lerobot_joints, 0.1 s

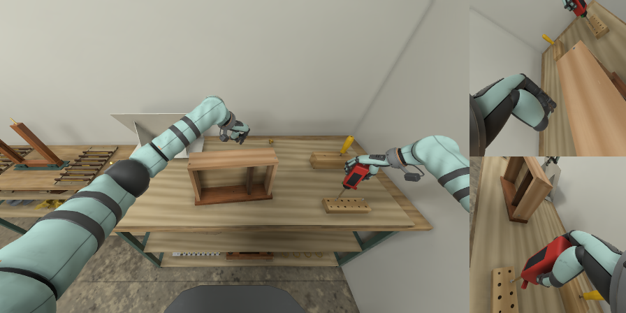R joints 25 68 -14 76 123 -83 -23, 477 -448 221, -2 7 -100, 72 69 4, 36, tips 4 15 103, 18 62 105, 4 65 106. L joints 70 18 -40 64 83 -78 2, 598 -26 283, 16 3 -99, -46 89 -5, 0, tips 18 -37 68, 15 -40 105, 5 -37 63. Torso joints 386. Base. Head 0 42. Camera 86 -3 684, 73 0 -68, 0 -100 0
{"right_j1.pos": 25.2, "right_j2.pos": 67.8, "right_j3.pos": -13.5, "right_j4.pos": 76.4, "right_j5.pos": 123.4, "right_j6.pos": -83.0, "right_j7.pos": -23.3, "right_grip.pos": 45, "right_thumb_x.pos": 4.5, "right_thumb_y.pos": 14.8, "right_thumb_z.pos": 103.5, "right_index_x.pos": 18.2, "right_index_y.pos": 62.2, "right_index_z.pos": 105.3, "right_middle_x.pos": 4.0, "right_middle_y.pos": 64.6, "right_middle_z.pos": 106.1, "left_j1.pos": 69.6, "left_j2.pos": 17.9, "left_j3.pos": -39.9, "left_j4.pos": 63.5, "left_j5.pos": 83.1, "left_j6.pos": -77.9, "left_j7.pos": 1.9, "left_grip.pos": 0, "left_thumb_x.pos": 18.0, "left_thumb_y.pos": -37.3, "left_thumb_z.pos": 67.5, "left_index_x.pos": 14.8, "left_index_y.pos": -40.2, "left_index_z.pos": 104.7, "left_middle_x.pos": 4.9, "left_middle_y.pos": -36.9, "left_middle_z.pos": 62.6, "t1.pos": 386.1, "forward.pos": 0.0, "left.pos": 0.0, "turn_left.pos": 0.0, "pan.pos": -0.1, "tilt.pos": 42.0}

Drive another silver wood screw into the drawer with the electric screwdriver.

{"right_j1.pos": 25.2, "right_j2.pos": 67.9, "right_j3.pos": -13.6, "right_j4.pos": 76.9, "right_j5.pos": 123.2, "right_j6.pos": -82.9, "right_j7.pos": -22.9, "right_grip.pos": 26, "right_thumb_x.pos": 7.6, "right_thumb_y.pos": 38.5, "right_thumb_z.pos": 98.0, "right_index_x.pos": 17.3, "right_index_y.pos": 49.2, "right_index_z.pos": 102.2, "right_middle_x.pos": 4.1, "right_middle_y.pos": 52.6, "right_middle_z.pos": 103.1, "left_j1.pos": 69.6, "left_j2.pos": 17.9, "left_j3.pos": -39.9, "left_j4.pos": 63.6, "left_j5.pos": 83.1, "left_j6.pos": -77.9, "left_j7.pos": 2.0, "left_grip.pos": 0, "left_thumb_x.pos": 18.3, "left_thumb_y.pos": -37.3, "left_thumb_z.pos": 67.2, "left_index_x.pos": 14.8, "left_index_y.pos": -40.0, "left_index_z.pos": 104.8, "left_middle_x.pos": 4.7, "left_middle_y.pos": -36.6, "left_middle_z.pos": 62.8, "t1.pos": 386.1, "forward.pos": -0.1, "left.pos": 0.1, "turn_left.pos": 0.0, "pan.pos": -0.1, "tilt.pos": 42.0}
